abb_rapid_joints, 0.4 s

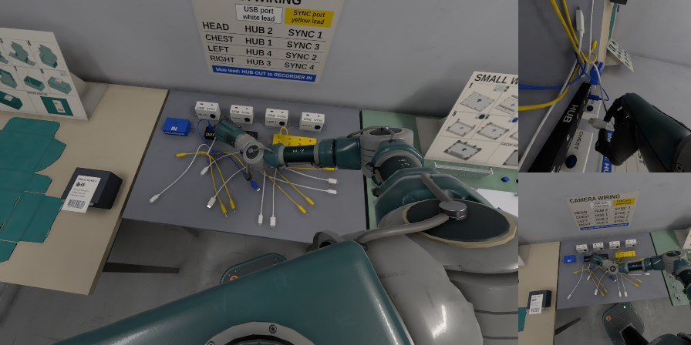R joints 40 35 -87 85 -50 -38 47, 606 -73 79, 85 -29 -45, 38 91 14, 5, tips 18 32 107, 18 60 109, 6 45 62, -10 43 56, -22 42 51. Torso joints 843. Base. Head -18 65. Camera 111 -23 741, 39 -13 -91, -31 -95 0
MoveAbsJ [40.4,35.4,-86.9,85.1,-50.1,-38.2,47.4], vmax, fine, tool0;
g_MoveTo 5.0;
Set_thumb [18.0,32.4,106.6];
Set_index [17.9,59.9,108.7];
Set_middle [6.3,44.9,62.2];
Set_ring [-10.1,42.9,55.9];
Set_little [-21.9,41.9,50.6];
Set_torso [843.1];
Set_base [0.0,0.0,0.0];
Set_head [-18.1,65.4];

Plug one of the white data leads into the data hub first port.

MoveAbsJ [41.5,29.6,-86.3,76.9,-51.2,-35.7,49.3], vmax, fine, tool0;
g_MoveTo 0.0;
Set_thumb [18.9,40.4,102.6];
Set_index [20.1,49.8,103.7];
Set_middle [6.3,44.9,62.9];
Set_ring [-10.7,43.7,55.2];
Set_little [-21.2,41.1,51.3];
Set_base [0.0,-0.1,0.0];
